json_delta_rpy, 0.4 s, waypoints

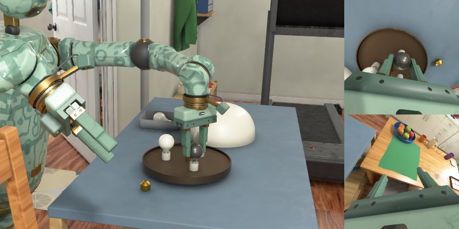R 510 -425 243, 78 -13 -62, 31 -77 56, 80. L 606 22 81, 1 -1 -100, -68 -74 0, 44. Base. Camera 739 -1119 526, -16 94 -29, 98 17 2

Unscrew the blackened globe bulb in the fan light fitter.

{"right": {"position": {"x": 0.6, "y": 0.0, "z": -0.3}}, "left": {"position": {"x": 0.6, "y": 0.7, "z": -1.6}, "rotation": {"roll": 0.2, "pitch": 0.4, "yaw": 28.6}, "grip": 0.53}}
